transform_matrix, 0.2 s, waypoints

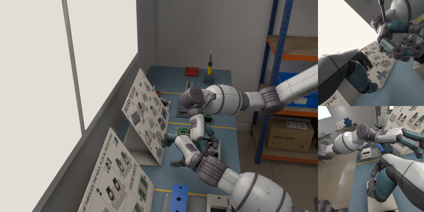R 657 53 868, -64 16 -75, 35 93 -10, 6, tips 24 39 133, 27 77 136, 9 54 92. L 830 119 889, 59 -40 -70, -40 61 -68, 57, tips 21 -19 153, 30 -97 155, 5 -97 154. Base. Camera 709 1096 1660, 15 -86 -49, -99 -17 0
right matrix: -0.686 0.350 -0.638 0.657 0.329 0.931 0.157 0.053 0.649 -0.102 -0.754 0.868; gripper: 0.006; thumb: 0.024 0.039 0.133; index: 0.027 0.077 0.136; middle: 0.009 0.054 0.092
left matrix: -0.699 -0.405 0.590 0.830 -0.688 0.606 -0.399 0.119 -0.196 -0.685 -0.702 0.889; gripper: 0.057; thumb: 0.021 -0.019 0.153; index: 0.030 -0.097 0.155; middle: 0.005 -0.097 0.154
base: 0.000 0.000 0.000

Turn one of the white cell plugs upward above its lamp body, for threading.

right matrix: -0.794 0.360 -0.490 0.654 0.357 0.928 0.103 0.054 0.492 -0.093 -0.866 0.877
left matrix: -0.699 -0.405 0.590 0.829 -0.688 0.606 -0.399 0.119 -0.196 -0.685 -0.702 0.889; middle: 0.005 -0.097 0.155
